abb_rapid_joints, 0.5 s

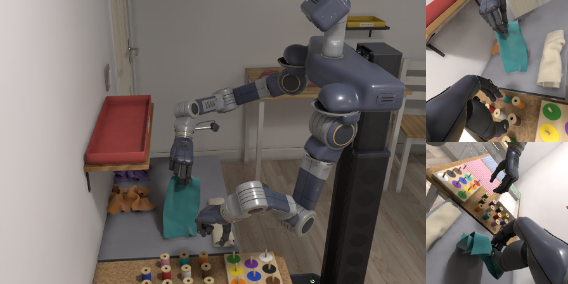R joints 28 65 -76 86 82 -63 -43, 494 19 173, 17 7 -98, 0 100 7, 0, tips 17 43 122, 23 59 125, 7 55 124, -10 43 56, -22 42 51. L joints 15 19 25 108 38 -114 -64, 416 283 142, 7 -7 -100, -70 70 -10, 44, tips 15 -17 124, 24 -77 125, 7 -77 125, -10 -40 66, -21 -39 59. Torso joints 579. Base. Camera 508 1289 942, -8 -89 -44, -100 9 0
T_ROB_R: MoveAbsJ [27.8,64.8,-76.3,86.4,82.3,-63.1,-43.0], vmax, fine, tool0;
T_ROB_R: g_MoveTo 0.0;
T_ROB_R: Set_thumb [17.5,42.9,121.9];
T_ROB_R: Set_index [22.9,58.6,125.2];
T_ROB_R: Set_middle [6.8,55.4,124.1];
T_ROB_R: Set_ring [-10.2,43.1,56.0];
T_ROB_R: Set_little [-21.8,41.5,51.0];
T_ROB_L: MoveAbsJ [14.6,19.2,24.6,107.7,38.1,-113.8,-64.0], vmax, fine, tool0;
T_ROB_L: g_MoveTo 44.4;
T_ROB_L: Set_thumb [14.9,-17.1,124.2];
T_ROB_L: Set_index [23.7,-76.6,125.2];
T_ROB_L: Set_middle [6.7,-76.6,125.3];
T_ROB_L: Set_ring [-10.2,-39.9,66.1];
T_ROB_L: Set_little [-21.4,-38.8,59.2];
Set_torso [579.5];
Set_base [0.0,0.0,0.0];

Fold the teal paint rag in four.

T_ROB_R: MoveAbsJ [26.4,69.4,-73.8,87.5,84.7,-65.6,-39.6], vmax, fine, tool0;
T_ROB_R: Set_thumb [17.4,57.0,115.9];
T_ROB_R: Set_index [21.9,48.9,121.9];
T_ROB_R: Set_middle [6.0,47.6,120.1];
T_ROB_R: Set_ring [-10.4,43.4,55.8];
T_ROB_R: Set_little [-21.3,41.1,51.4];
T_ROB_L: MoveAbsJ [14.6,19.1,24.6,107.6,38.1,-113.7,-64.1], vmax, fine, tool0;
T_ROB_L: g_MoveTo 44.6;
T_ROB_L: Set_thumb [15.0,-16.3,124.2];
T_ROB_L: Set_index [23.7,-75.9,125.2];
T_ROB_L: Set_middle [6.7,-76.0,125.2];
T_ROB_L: Set_ring [-10.3,-39.8,66.1];
T_ROB_L: Set_little [-21.0,-38.9,59.2];
